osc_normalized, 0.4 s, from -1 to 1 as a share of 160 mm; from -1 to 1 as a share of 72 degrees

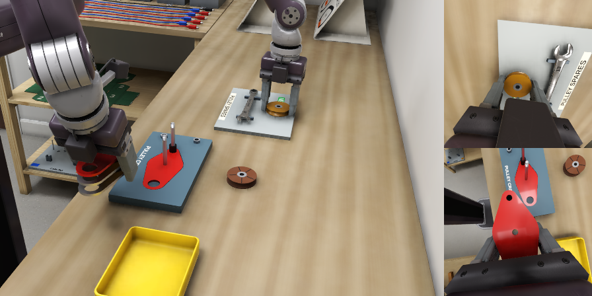R 374 -165 99, -5 40 -92, 100 10 -1, 68. L 550 301 25, -1 0 -100, -100 0 1, 55. Base. Camera 725 -704 517, -25 82 -52, 95 32 4

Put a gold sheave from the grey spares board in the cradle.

[0.000, 0.000, 0.000, 0.000, 0.000, 0.000, -0.23, -0.022, -0.047, 0.193, 0.000, 0.000, 0.000, 0.05, 0.000, 0.000, 0.000]
